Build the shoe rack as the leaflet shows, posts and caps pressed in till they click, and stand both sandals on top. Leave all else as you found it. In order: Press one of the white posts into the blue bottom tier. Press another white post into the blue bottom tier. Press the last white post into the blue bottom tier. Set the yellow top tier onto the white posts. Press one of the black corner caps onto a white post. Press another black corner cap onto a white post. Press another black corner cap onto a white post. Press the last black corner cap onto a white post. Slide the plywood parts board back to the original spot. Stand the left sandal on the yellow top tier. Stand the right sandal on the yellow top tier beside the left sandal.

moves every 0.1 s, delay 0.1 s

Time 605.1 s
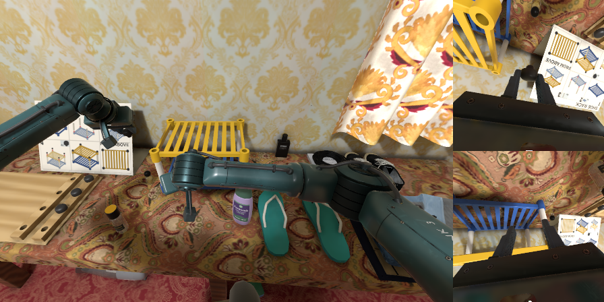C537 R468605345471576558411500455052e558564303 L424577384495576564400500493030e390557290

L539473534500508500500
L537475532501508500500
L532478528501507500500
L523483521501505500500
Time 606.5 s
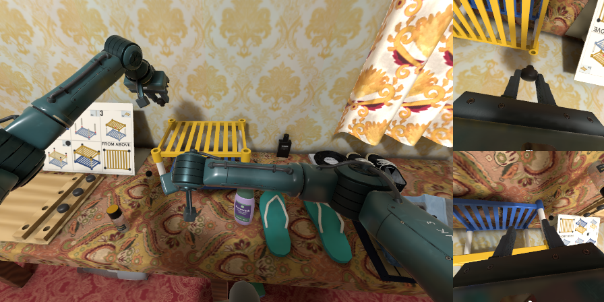C537 R468605345471576558411500455052e557564303 L445561402506576565400500509030e408550306

B502529515
B502533517
B502535518
B502535518
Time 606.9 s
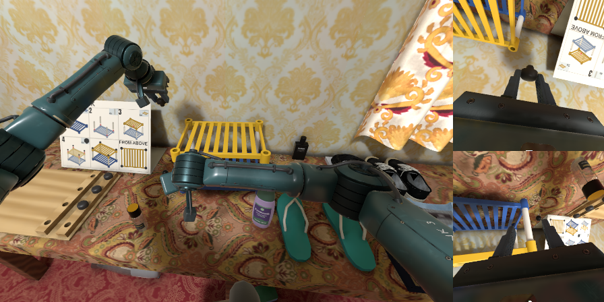C537 R468605345471576558411500455052e556564304 L445562402506576565400500509030e407550306

B502534518
B502532517
B501528515
B501523512
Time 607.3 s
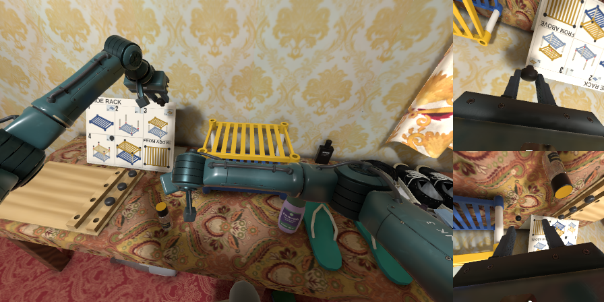C537 R468605345471576558411500455052e556564303 L445562402506576565400500509030e408550306

B501517508
B501510505
B501504502
B501505503
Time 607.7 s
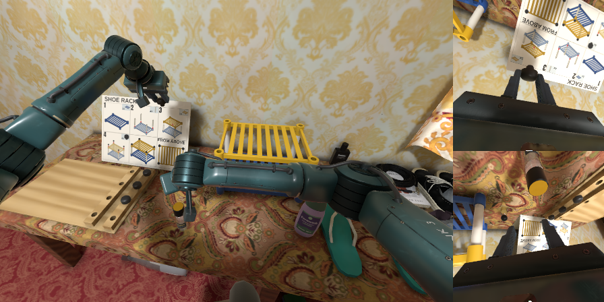C537 R469605345471576558411500455052e558564303 L445562402506576565400500509030e410550306

B502511506
B504519510
B505525513
B506530515
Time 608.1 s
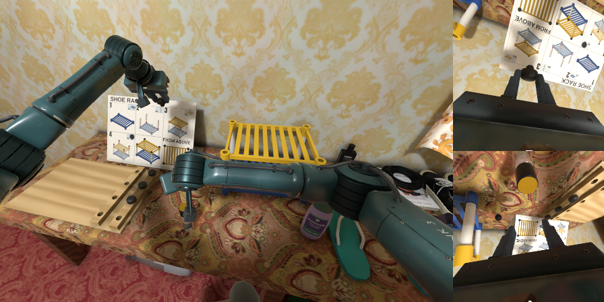C537 R468605345471576558411500455052e556564304 L445561402506576565400500509030e408550306

B506534517
B507536518
B507536519
B506534518
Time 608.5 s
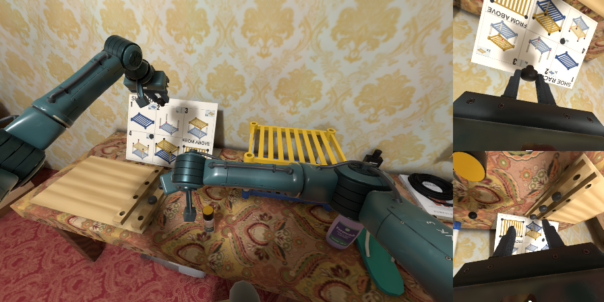C537 R469605345471576558411500455052e556564304 L445562402506576565400500509030e407550306

B506530516
L500500500 B505526513
B504520511
B503514508
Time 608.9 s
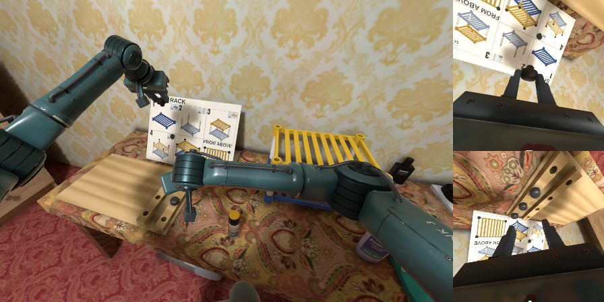C537 R468605345471576558411500455052e557564303 L445562402506576565400500509030e408550306

B501507504
hold
hold
hold
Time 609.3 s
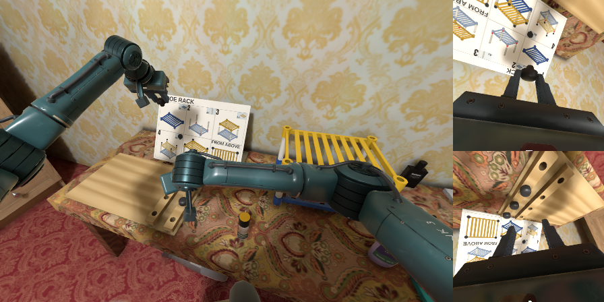C537 R468605345471576558411500455052e558564303 L445562402506576565400500509030e410550306

hold
hold
R500506499 L500498506
R501514498 L501495512
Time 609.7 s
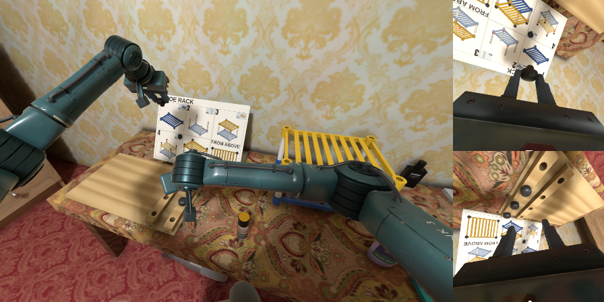C537 R468605345471576558411500455052e558564303 L445561403506576565400500509030e410549306

R501526497 L502491521
R502533497 L502489527
R501529497 L502490525500500500500
R501520498 L502492517
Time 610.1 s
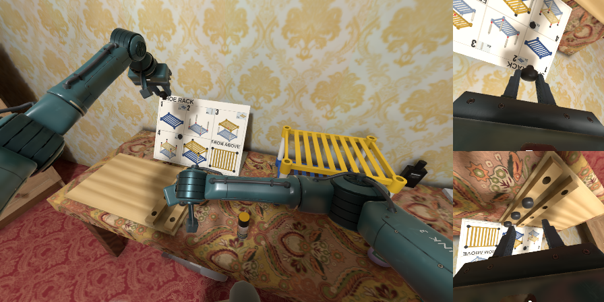C537 R469617344471576558411500455052e558571301 L446558413506577564400500509030e421543311

R500509499 L501496508500500501500
R500503499 L500499503
L499500501500500500500
hold
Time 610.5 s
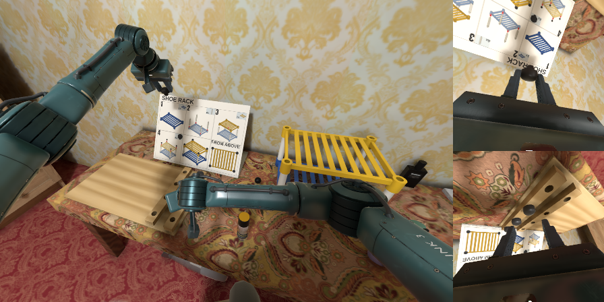C537 R469619344471576558411500455052e559572300 L446556415506577564400500509030e425541312

R500501501
R498505503499501500500
R495510506
R492517510e488504498
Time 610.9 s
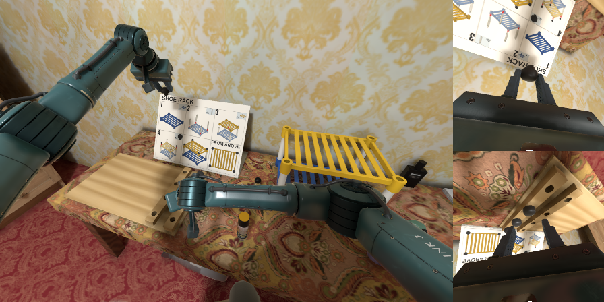C537 R468621345472577557410500456052e557573300 L446556415506577564400500509030e425541312

R491522513e487505497
R492523513e484506497
R493520512
R495516510
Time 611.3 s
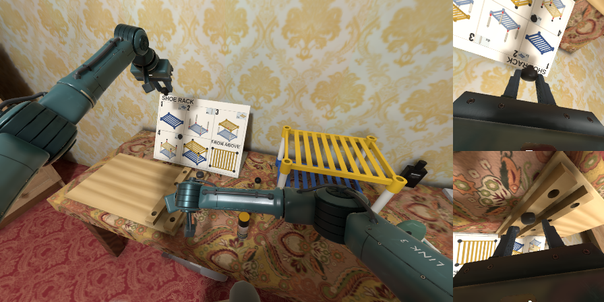C537 R465631350472577557410500456052e551575298 L446556415506577564400500509030e425541312

R496513507
R498507504
R499502501
hold
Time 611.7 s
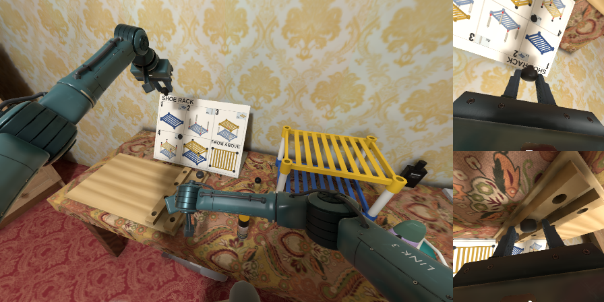C537 R464634352471577557411500455052e549576297 L446556415506577564400500509030e424541312

R500500500500501500460
R500500500500501500460
R500500500500500500460
R500500500500500500461
hold
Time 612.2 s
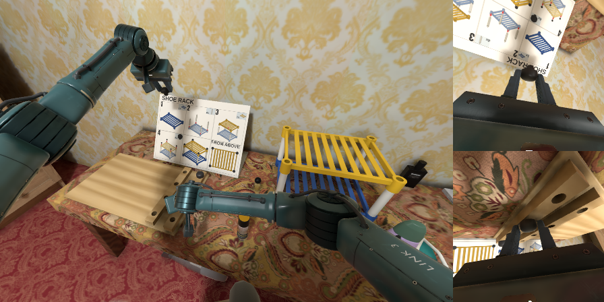C537 R464634352472577557410500456031e549577297 L446556415506577564400500509030e425541312

R500500500
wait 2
R500493500
R501485500
R505472501
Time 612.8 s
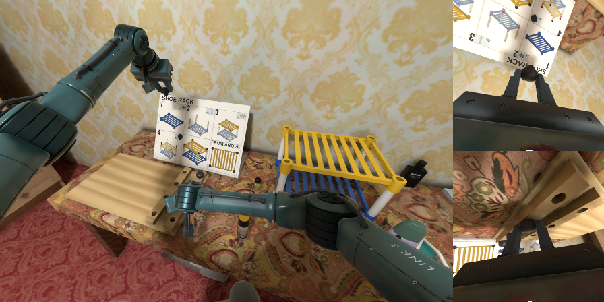C537 R464632352472577558410500456030e549575298 L446557415506577564400500509030e425541312

R512463503500501500500
R526461507500504500500e526479510
R539466509500507500500
R548469511500508500500
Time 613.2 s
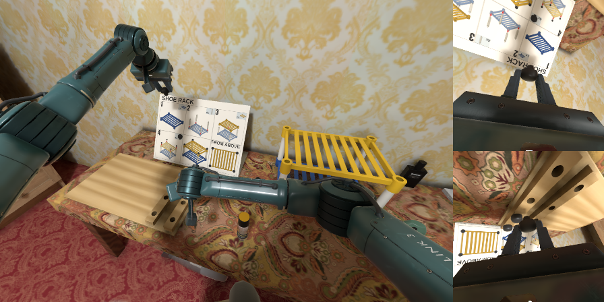C537 R471618354474577559409500460030e559568302 L446556415506577564400500509030e425541312

R550470512499508500500
R550470512500508500500e537483500
R549471512500508500500e536482498
R549471512500508500500
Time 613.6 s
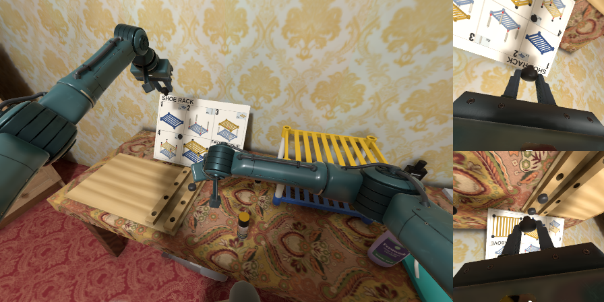C537 R492605358481576561405500470030e575562301 L446557415506577564400500509030e424541312

R550471512500508500500
R550471511500508499500
R550470511499508499500
R549470512500508500500e528482491
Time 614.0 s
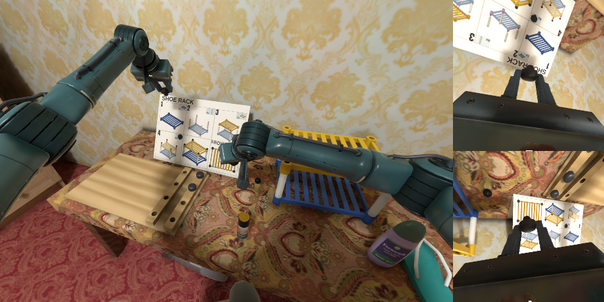C537 R513593363488577563402500481030e589556298 L446557415506577564400500509030e424541312

R549471512500508500500e526483490
R549472511500508500500e524485489
R550472511500508500500e523485488
R552476512500509500500e522488487
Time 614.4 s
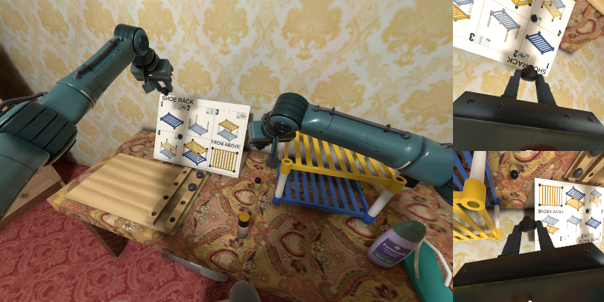C537 R533580368495577564400499493030e600549293 L446556415506577564400500509030e424541312

R554481513500509500500e520491487
R556488513500508500500e522494484
R557493513500508499500
R557498512500509500500
